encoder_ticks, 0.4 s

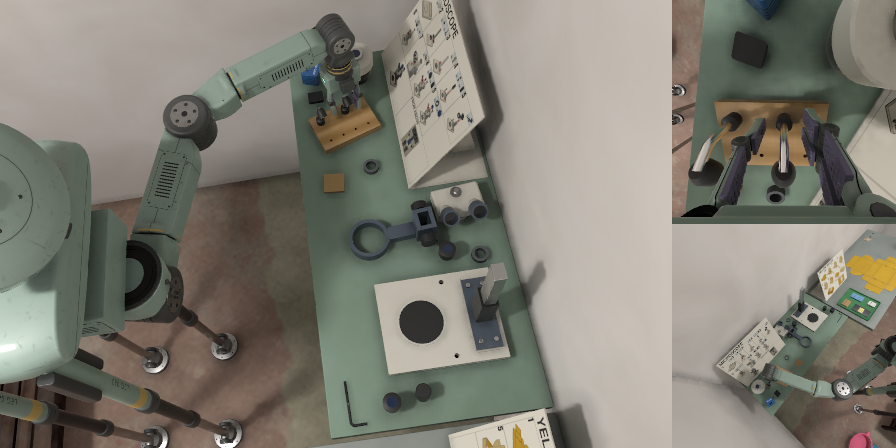R joints -78 97 93 58 82 92 -89, 656 501 52, 0 0 -100, 94 33 0, 47. Torso joints 599. Base. Camera 647 -413 1295, -4 43 -90, 99 -12 -10
1155,3157,3101,2709,2985,3095,1034,47,599,0,0,2048

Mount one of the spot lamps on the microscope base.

1151,3147,3107,2718,2990,3083,1031,47,599,0,0,2048
